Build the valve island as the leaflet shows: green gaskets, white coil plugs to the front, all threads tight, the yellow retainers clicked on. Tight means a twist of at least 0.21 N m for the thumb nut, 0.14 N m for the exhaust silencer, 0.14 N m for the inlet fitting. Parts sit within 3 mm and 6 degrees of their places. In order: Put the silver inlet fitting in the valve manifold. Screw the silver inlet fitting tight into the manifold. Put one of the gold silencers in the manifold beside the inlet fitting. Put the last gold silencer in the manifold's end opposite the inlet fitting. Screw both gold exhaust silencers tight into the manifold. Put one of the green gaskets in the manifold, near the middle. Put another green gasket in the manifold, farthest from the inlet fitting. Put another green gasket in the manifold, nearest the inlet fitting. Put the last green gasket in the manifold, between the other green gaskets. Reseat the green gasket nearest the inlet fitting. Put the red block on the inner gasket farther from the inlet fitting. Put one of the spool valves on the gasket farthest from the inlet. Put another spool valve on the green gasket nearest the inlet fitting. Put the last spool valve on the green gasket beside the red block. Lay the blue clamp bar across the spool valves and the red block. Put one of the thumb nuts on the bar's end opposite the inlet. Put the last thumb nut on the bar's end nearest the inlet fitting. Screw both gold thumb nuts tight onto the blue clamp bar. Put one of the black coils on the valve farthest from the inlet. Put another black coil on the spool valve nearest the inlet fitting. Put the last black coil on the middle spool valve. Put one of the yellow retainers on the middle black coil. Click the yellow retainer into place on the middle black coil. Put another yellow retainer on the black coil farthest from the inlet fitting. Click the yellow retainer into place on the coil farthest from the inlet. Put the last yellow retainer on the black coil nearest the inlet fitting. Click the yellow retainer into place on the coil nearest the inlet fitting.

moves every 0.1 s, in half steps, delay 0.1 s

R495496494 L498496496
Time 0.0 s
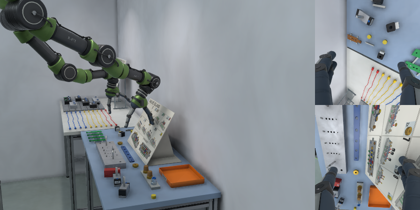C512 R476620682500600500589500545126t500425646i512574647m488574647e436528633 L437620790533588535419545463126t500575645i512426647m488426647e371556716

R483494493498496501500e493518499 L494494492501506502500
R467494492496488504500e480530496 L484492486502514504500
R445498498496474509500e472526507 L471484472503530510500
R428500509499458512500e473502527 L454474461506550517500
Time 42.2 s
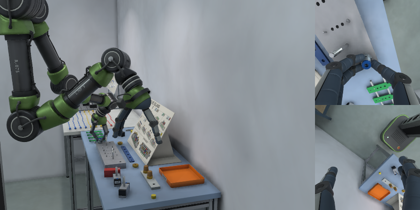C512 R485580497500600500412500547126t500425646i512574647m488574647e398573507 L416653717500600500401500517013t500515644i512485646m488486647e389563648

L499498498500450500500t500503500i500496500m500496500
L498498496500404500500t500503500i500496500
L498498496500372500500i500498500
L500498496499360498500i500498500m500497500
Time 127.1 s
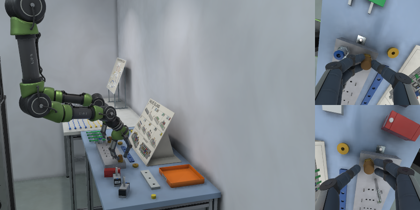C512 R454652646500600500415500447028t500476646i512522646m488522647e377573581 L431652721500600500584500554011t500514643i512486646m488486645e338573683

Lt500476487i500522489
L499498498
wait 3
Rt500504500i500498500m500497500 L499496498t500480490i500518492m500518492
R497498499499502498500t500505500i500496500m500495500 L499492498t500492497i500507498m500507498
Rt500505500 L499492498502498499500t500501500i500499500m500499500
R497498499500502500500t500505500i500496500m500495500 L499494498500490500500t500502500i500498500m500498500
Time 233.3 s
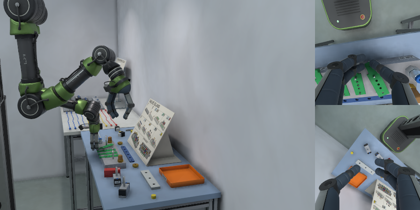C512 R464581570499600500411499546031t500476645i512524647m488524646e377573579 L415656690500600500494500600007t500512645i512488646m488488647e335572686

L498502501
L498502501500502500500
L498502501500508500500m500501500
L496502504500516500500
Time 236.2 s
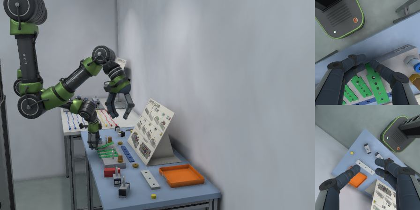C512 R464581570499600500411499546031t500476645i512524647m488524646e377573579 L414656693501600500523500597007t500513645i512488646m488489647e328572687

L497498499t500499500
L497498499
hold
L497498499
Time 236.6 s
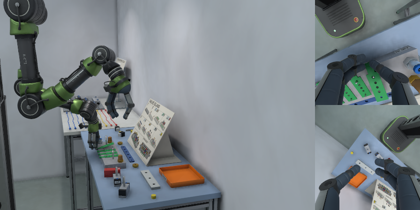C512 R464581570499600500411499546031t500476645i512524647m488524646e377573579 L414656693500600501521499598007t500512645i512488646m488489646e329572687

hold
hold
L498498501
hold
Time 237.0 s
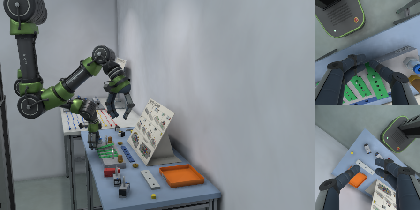C512 R464581570499600500411499546031t500476645i512524647m488524646e377573579 L413656693500600501521499598007t500512645i512488646m488489646e329572687

hold
hold
L499498498499498498500
hold
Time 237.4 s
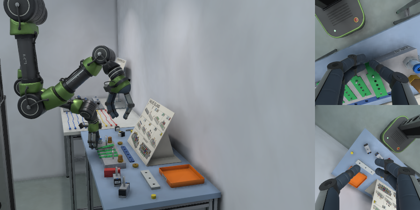C512 R464581570499600500411499546031t500476645i512524647m488524646e377573579 L414655693500600500521499598007t500512645i512488646m488489646e329572687

Lt500501500
L497498499
hold
L498496501m500499500
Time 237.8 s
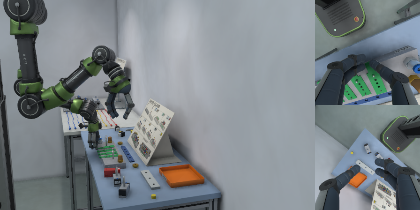C512 R464581570499600500411499546031t500476645i512524647m488524646e377573579 L414655693501600500520500598007t500513645i512488646m488489646e329572687

L498494501
L498490501
L497488499
L497482499
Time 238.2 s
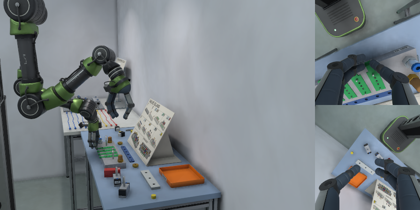C512 R464581570499600500411499546031t500476645i512524647m488524646e377573579 L414654693501600500520500598008t500513645i512488646m488488647e328572687

L497480499
hold
hold
hold
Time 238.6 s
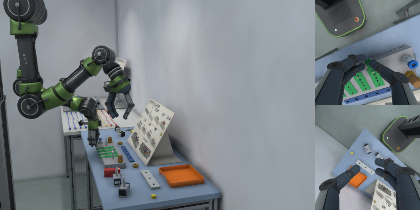C512 R464581570499600500411499546031t500476645i512524647m488524646e377573579 L413651693501600500520500598008t500513645i512488646m488488647e327572687

R493506513500496500500t500494500i500505500m500506500 L497490499t500507500i500494500m500494500
R488514526500492500500t500485500i500514500m500514500 L497480499t500515500i500485500m500485500
R478530554500482500500t500478500i500522500m500522500 L497458499t500522500i500478500m500478500
R468546579502474499500t500477500i500523500m500523500 L497440504t500526500i500473500m500473500
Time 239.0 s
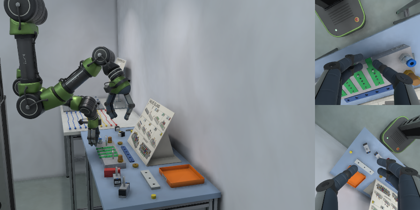C512 R462583574498600499409499542055t500463646i512535647m488535647e374573579 L413648693501600500520500598033t500526646i512476646m488476647e326571687

R458564608502464499500 L496418515500502500500t500527500i500472500m500472500
R452578627502460499500 L495406530500504500500
R450590637501456497500 L492398555500510500500
R450596637502456499500 L491396580500514500500i500496500
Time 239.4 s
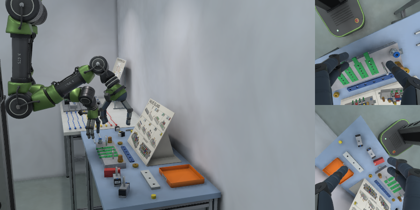C512 R455596594499600499402499520086t500448646i512551647m488551647e362572575 L413633697501600500522500597085t500552646i512450646m488450647e323571686

R452604629504458498500 L488398606501518502500
R457608615504462498500 L487400623501520502500
R464612589504470498500 L485404632503522501500
R476612563502478499500 L485404632503522501500
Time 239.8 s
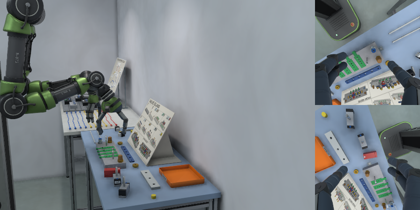C512 R448614615500600499400500497086t500448646i512551647m488551647e359571569 L411616717500600499534501594087t500553646i512448647m488449647e323570680

R487612536503488501500 L486400625503520501500
R493612517 L488396611503518501500
R498608505 L490394588502516499500
R498600501 L492396560502512499500
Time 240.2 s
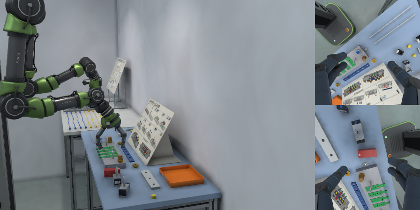C512 R447634620499600500400499491086t500448646i512551647m488551647e360571568 L410598737500600499544500590087t500553646i512449647m488449647e333572679

R499584498 L494404532
R497568499 L496418513
R498546496 L497438504501500502500
R496530497 L497458499
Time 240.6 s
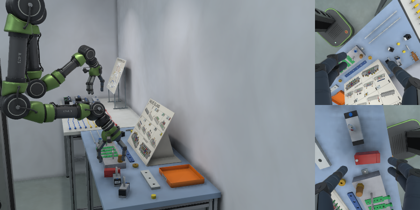C512 R447647620499600500400499492086t500448646i512551647m488551647e361571569 L409583742501600500547500588087t500553646i512449647m488449647e341573684

R497514499 L499478498
R497506499
hold
hold
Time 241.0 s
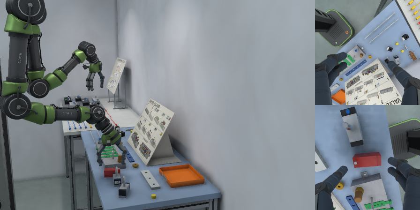C512 R447649620500600500400500492086t500448646i512551647m488551647e362571570 L409581742500600500547500589087t500553646i512449647m488449647e343573685

R499508498
R499520498
R499536498
R499544498
R499542498501500497500
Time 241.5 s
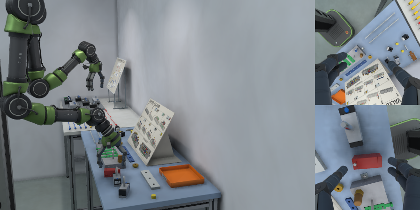C512 R447653620500600500400500492086t500448646i512551647m488551647e363572571 L409581742500600500547500589087t500553646i512449647m488449647e343573685

R499534498
R499522498
hold
hold
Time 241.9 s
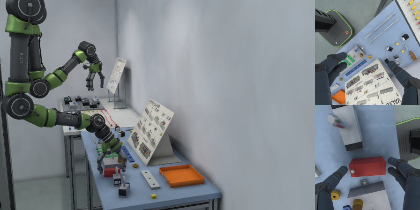C512 R447659620501600500400501492086t500448646i512551647m488551647e364572571 L409581742500600500547500589087t500553646i512449647m488449647e343573685

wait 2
Rt500505500i500496500m500495500 L497498499
R497498499
Ri500496500m500495500
Rt500505500i500496500m500495500
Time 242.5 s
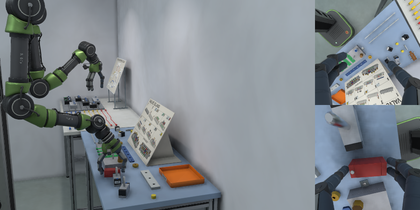C512 R447659620501600500400501492078t500452646i512548647m488547647e364572571 L409580742500600500547500589087t500553646i512449647m488449647e343573685

Rt500505500i500496500m500495500
Rt500505500i500496500m500495500
Rt500500499i500495500m500499500
Rt500499500
Rt500504500i500498500m500497500
Rt500512499i500494499m500492499
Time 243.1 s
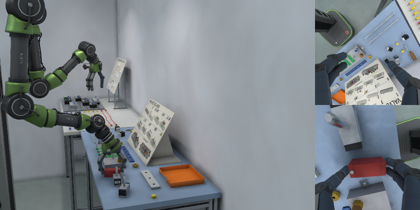C512 R447659620501600500400501492071t500455645i512543647m488544647e364572571 L409581742500600500547500589087t500553646i512449647m488449647e343573685

Rt500519498i500489499m500487499
Ri500488499m500487499
R499494498t500519498i500486499m500485499
R499484498
R497468499
R496446500500502500500
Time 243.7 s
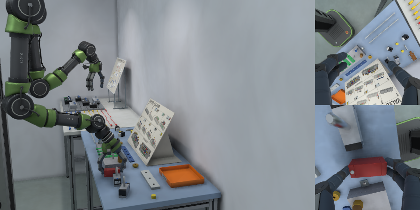C512 R447658619501600500400501492069t500458645i512543647m488543647e363572571 L409580742500600500547500589087t500553646i512449647m488449647e343573685

R489430505502510499500
R480422510501524497500
R465432520503544496500
R453450530505564497500
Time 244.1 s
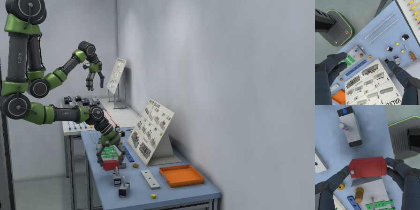C512 R445647621502600501400502500069t500458645i512543647m488543647e361571567 L409580742500600500547500589087t500553646i512449647m488449647e343573685

R444470541509582496500
R441486547513594496500
R444494553518602496500
R449498554521604496500
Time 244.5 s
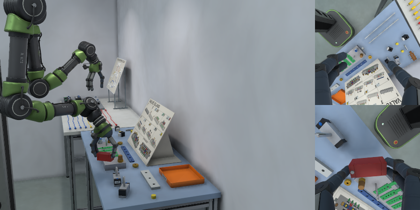C512 R436642628506600505412503547069t500458645i512543647m488543647e366571566 L409580742500600500547500589087t500553646i512449647m488449647e343573685

R455500558527604500500
R463500561530604503500
R471500563534604505500
R478500564534602510500
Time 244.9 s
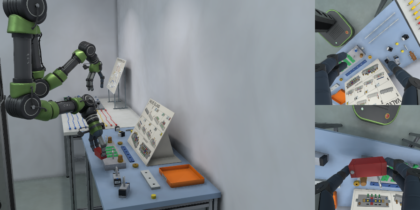C512 R429642638514598516456492590069t500458645i512543647m488543647e371572573 L409581742500600500547500589087t500553646i512449647m488449647e343573685

R486500567535602516500
R495498570533600522500
R503498574530600525500
R510498578528598529500
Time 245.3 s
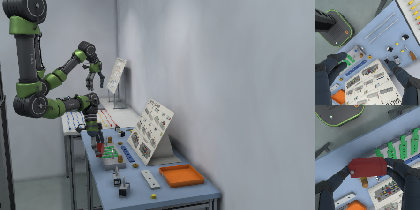C512 R427642651519595525517471594069t500458645i512543647m488543647e376573581 L409580742500600500547500589087t500553646i512449647m488449647e343573685

R518498581522598531500
R527498581512598534500
R532498578502592535500
R534498572493582535500
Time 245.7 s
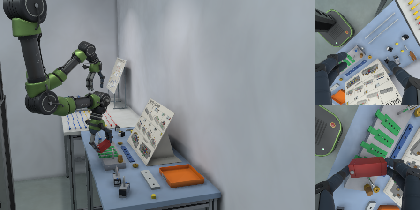C512 R431642665518595525571470564069t500458645i512543647m488543647e386571594 L409580742500600500547500589087t500553646i512449647m488449647e343573685

R529506559482566531500
R524516544474548529500
R515522526471528523500
R506520513477514516500
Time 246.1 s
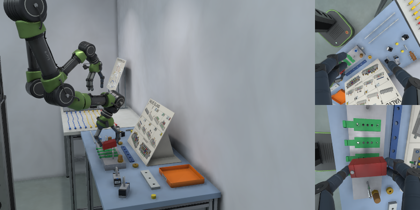C512 R436644675506599509594491534069t500458645i512543647m488543647e400564611 L409581742500600500547500589087t500553646i512449647m488449647e343573685

R501514502485504510500
hold
hold
R499498498500500500500
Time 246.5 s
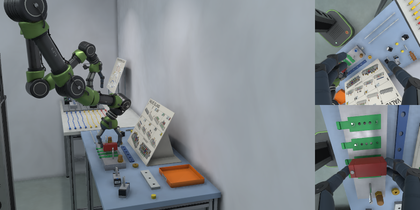C512 R436647676500600500595500531069t500458645i512543647m488543647e404560617 L409581742500600500547500589087t500553646i512449647m488449647e342573685

hold
hold
hold
R499498498
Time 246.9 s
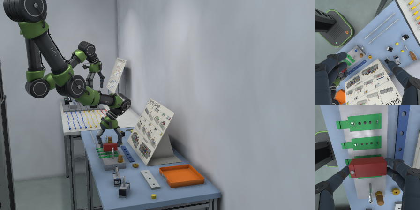C512 R437647676500600500595500531069t500458645i512543647m488543647e404560617 L409581742500600500547500589087t500553646i512449647m488449647e343573685

R499500498502502499500 L498498496
R499502498
R499504498
R499506498
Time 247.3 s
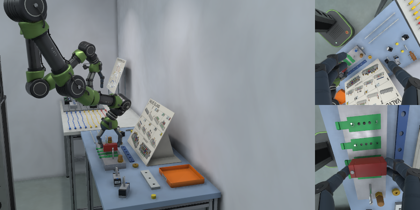C512 R437648676500600501595500530069t500458645i512543647m488543647e404560617 L409581742500600500547500589087t500553646i512449647m488449647e343573685

R499506498
R498506496
R498506496
R498506496
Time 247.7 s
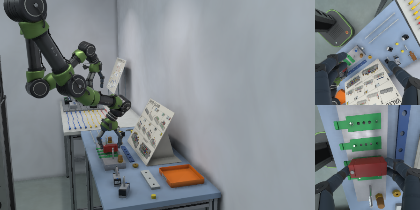C512 R437649676500600500595500530069t500458645i512543647m488543647e405560618 L409581742500600500547500589087t500553646i512449647m488449647e343573685

R499506498
R499506498
R499506498
R499506498
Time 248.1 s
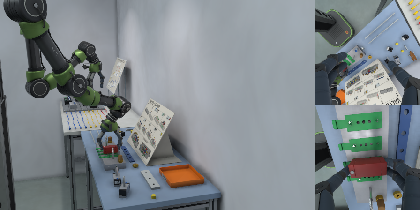C512 R437651676500600500595500530069t500458645i512543647m488543647e405559618 L409581742500600500547500589087t500553646i512449647m488449647e343573685

R499506498
hold
hold
hold
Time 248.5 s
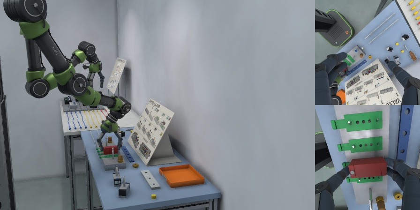C512 R437651676500600501595500530069t500458645i512543647m488543647e406558619 L409581742500600500547500589087t500553646i512449647m488449647e343573685

R499498498
hold
hold
hold
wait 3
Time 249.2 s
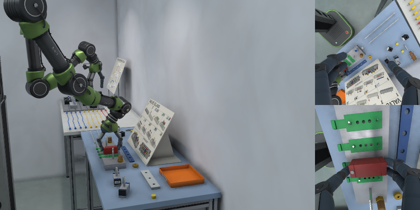C512 R437651676500600500595500530070t500457645i512544647m488544647e406558619 L409581742500600500547500589087t500553646i512449647m488449647e343573685

hold
Rt500512499i500490499m500489499
R498500496t500504500i500497500m500497500
R498502496t500499500i500501500m500501500
Rt500498500i500502500m500502500
Rt500497500i500503500m500503500
Rt500495500i500504500m500504500
Rt500491500i500507500m500507500
Rt500493500i500505500m500505500
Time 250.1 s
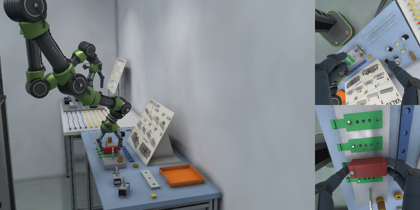C512 R437652676500600501595500530078t500453645i512548647m488548647e406559619 L409581742500600500547500589087t500553646i512449647m488449647e343573685

Rt500496500
hold
R499498498
R499490498501500497500
R499478498506500495500
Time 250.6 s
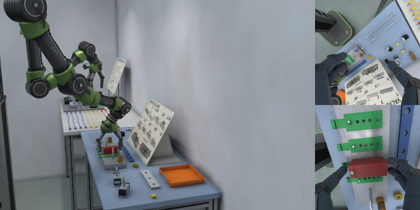C512 R437652676500600501595500530087t500448645i512551647m488551647e405559619 L409581742500600500547500589087t500553646i512449647m488449647e343573685

R498462496515500490500
R497450490524500486500
R498436479530496480500
R505430464534492474500
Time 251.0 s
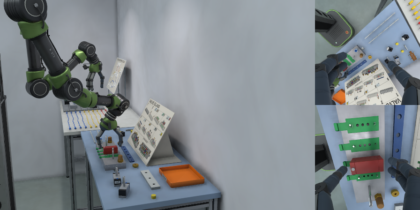C512 R437645676507599510595491529087t500448645i512551647m488551647e397566607 L409581742500600500547500589087t500553646i512449647m488449647e343573685

R512438438530482471500
R522452413522476469500
R531472386511468468500
R537488368501462466500
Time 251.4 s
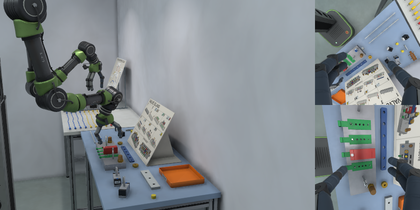C512 R440635665521594528588470536087t500448645i512552647m488552647e385572590 L409580742500600500547500589087t500553646i512449647m488449647e343573685

R541498354488460468500
R541500350478460469500
R543500349471460472500
R543500349466460477500
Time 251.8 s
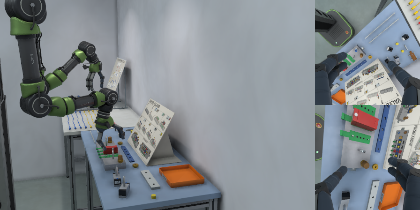C512 R447634640532591528570458558087t500448645i512552647m488552647e374573579 L409580742500600500547500589087t500553646i512449647m488449647e343573685

R543500349462460483500
R543500349459460489500
R546500350458458496500
R546500350457458504500
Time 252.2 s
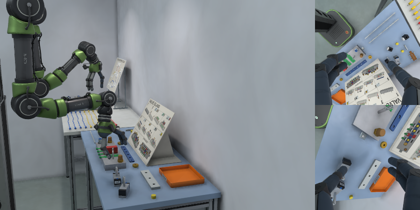C512 R454634614534592517549467581087t500448645i512552647m488552647e369573576 L409580742500600500547500589087t500553646i512449647m488449647e343573685

R547502352462458512500
R545504357465458520500
R541512372472462525500
R535524391479466530500
